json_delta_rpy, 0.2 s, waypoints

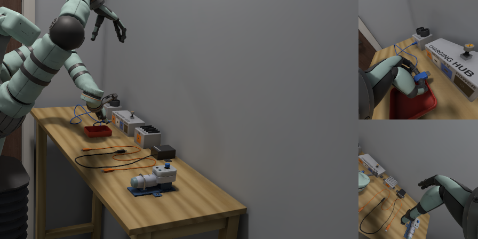R 457 -102 428, 0 0 -100, 100 0 0, 81, tips 13 -10 103, 18 89 104, 3 90 105. L 573 173 42, 49 -1 -87, -2 -100 0, 6, tips 16 -25 90, 16 -50 92, 5 -38 52. Base. Camera -113 -1581 614, 49 83 -27, 87 -49 9

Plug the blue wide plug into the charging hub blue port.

{"right": {"position": {"x": -0.3, "y": 0.4, "z": 0.1}, "rotation": {"roll": -0.1, "pitch": 0.0, "yaw": 0.0}}, "left": {"position": {"x": 4.4, "y": -6.2, "z": -8.4}, "rotation": {"roll": -0.7, "pitch": -0.5, "yaw": 0.3}, "grip": 0.00, "thumb": {"thumb_x": 0.5, "thumb_y": -6.0, "thumb_z": -2.5}, "index": {"index_x": 0.4, "index_y": 6.0, "index_z": -3.5}, "middle": {"middle_x": 0.0, "middle_y": 0.0, "middle_z": -0.1}}, "base": {"forward": 0.2, "left": -0.1, "turn_left": 0.0}}
